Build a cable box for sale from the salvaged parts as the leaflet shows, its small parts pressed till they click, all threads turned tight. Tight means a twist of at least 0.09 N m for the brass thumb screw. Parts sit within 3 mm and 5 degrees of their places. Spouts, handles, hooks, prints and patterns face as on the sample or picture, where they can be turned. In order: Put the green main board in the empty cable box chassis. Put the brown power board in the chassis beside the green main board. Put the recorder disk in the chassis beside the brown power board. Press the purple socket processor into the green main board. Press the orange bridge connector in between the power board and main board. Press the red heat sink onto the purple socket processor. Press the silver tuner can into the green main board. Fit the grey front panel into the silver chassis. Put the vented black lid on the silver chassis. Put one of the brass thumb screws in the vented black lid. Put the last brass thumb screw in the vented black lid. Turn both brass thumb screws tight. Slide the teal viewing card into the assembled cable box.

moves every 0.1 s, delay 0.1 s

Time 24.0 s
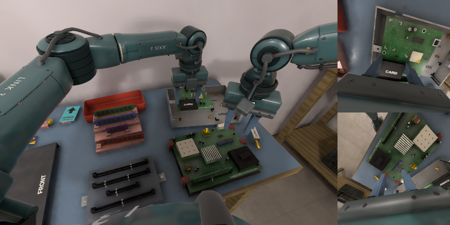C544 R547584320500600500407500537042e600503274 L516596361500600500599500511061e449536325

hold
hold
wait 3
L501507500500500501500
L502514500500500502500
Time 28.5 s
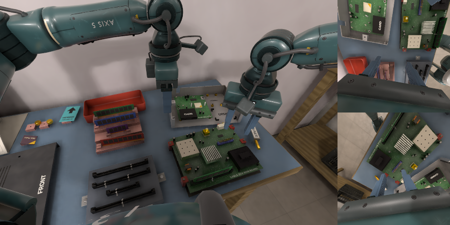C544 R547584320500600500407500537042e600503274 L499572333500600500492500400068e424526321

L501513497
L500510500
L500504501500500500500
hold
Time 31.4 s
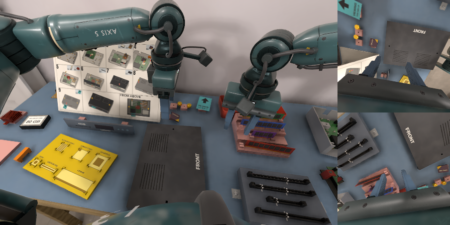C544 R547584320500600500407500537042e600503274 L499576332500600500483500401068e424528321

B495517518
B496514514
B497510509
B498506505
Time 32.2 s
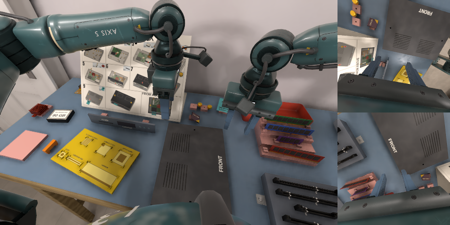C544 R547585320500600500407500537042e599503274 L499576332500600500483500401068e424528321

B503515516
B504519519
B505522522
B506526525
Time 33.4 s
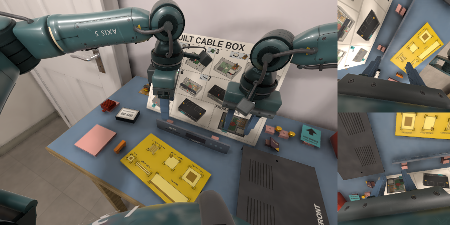C544 R547585320500600500407500537042e599503274 L499576332500600500483500401068e424528321

B508537537
B508536536
B508534535
B507533534
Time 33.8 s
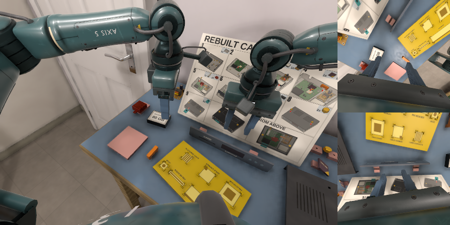C544 R547584320500600500407500537042e600503274 L499576332500600500483500401068e424528321

B506531531
B506528529
B506525525
B505522522
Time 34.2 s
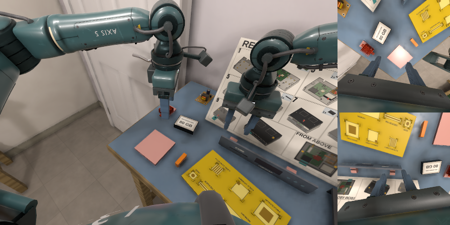C544 R547584320500600500407500537042e600503274 L499576332500600500483500401068e424528321

B504518519
B503514515
B503510511
B502506506
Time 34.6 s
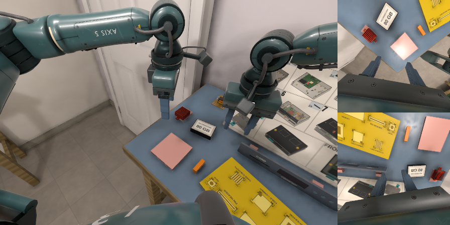C544 R547584320500600500407500537042e600503274 L499576332500600500483500401068e425528321

hold
hold
hold
hold
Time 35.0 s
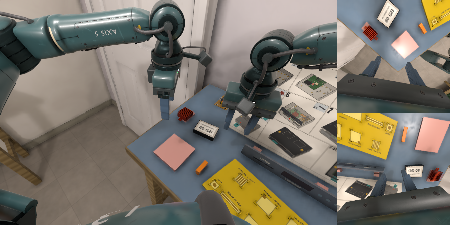C544 R547584320500600500407500537042e599503274 L499576332500600500483500401068e424528321

hold
R501493509501502499500
R502487522503504499500
R503492539505507498500
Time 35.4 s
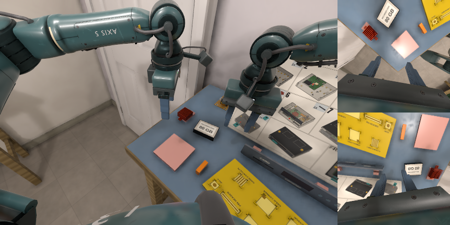C544 R548581325501600502408500540042e598502275 L499576332500600500483500401068e424528321

R505501552507509496500
R505505559508512495500
R504506560509514494500
R504511556510514494500
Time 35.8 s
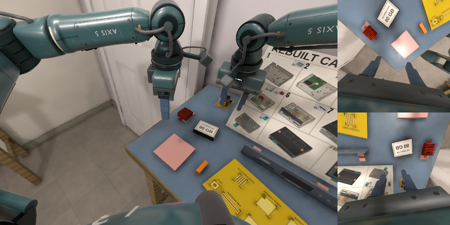C544 R550582349509599512417501555042e587507285 L499576332500600500483500401068e424528321

R503519550510513494500
R502528533507509495500
R501532516504504497500e491524512
R501527506502502499500
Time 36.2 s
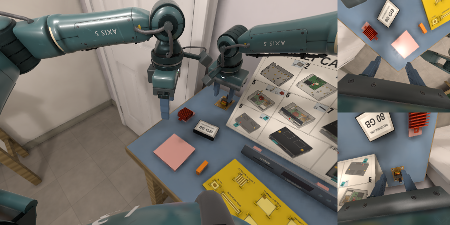C544 R551593364519596520425501566042e577516292 L499576332500600500483500401068e425528321

R501519501
R500510500
hold
hold
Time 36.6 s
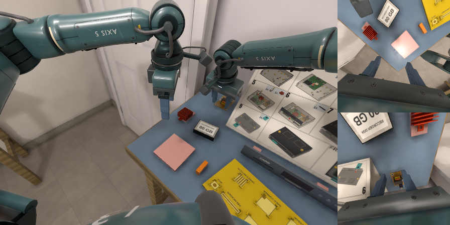C544 R551598365519596521426500567042e577520293 L499576332500600500483500401068e424528321

hold
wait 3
R500486501
R503473504
R511469515503499498500
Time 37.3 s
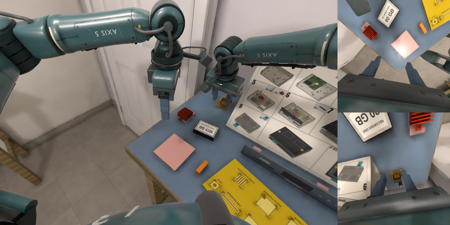C544 R552592366519596521426500567042e577517293 L499576332500600500483500401068e424528321

R519470526506499495500
R520473527506499495500
R517478521505499495500
R512491513504500497500
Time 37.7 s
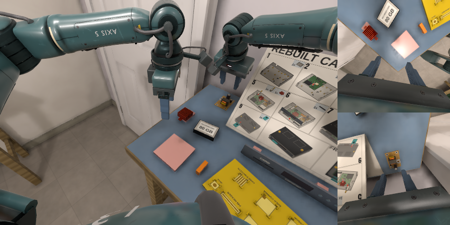C544 R560581376525592529424500566042e575515293 L499576332500600500483500401068e424528321

R506503507502500498500
R502506503501500499500
hold
hold
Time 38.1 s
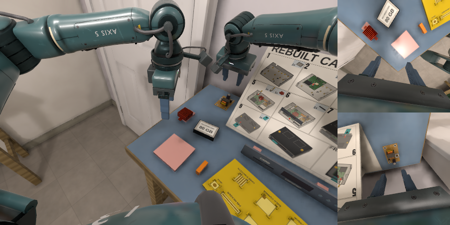C544 R561582378527591531425500566042e575517293 L499576332500600500483500401068e424528321

hold
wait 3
R500510500
R501521500
R501525500
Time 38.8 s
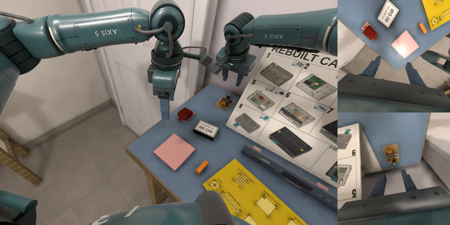C544 R561585378527591530425500566042e575519294 L499576332500600500483500401068e424528321

R501524500500501500500e504517503
R500524499
R501524500
R501524500
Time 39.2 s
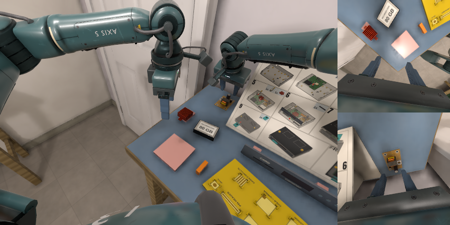C544 R562595377527591530425500566042e576525295 L499576332500600500483500401068e424528321

R500523500
R499520500
R500515500
R500508500
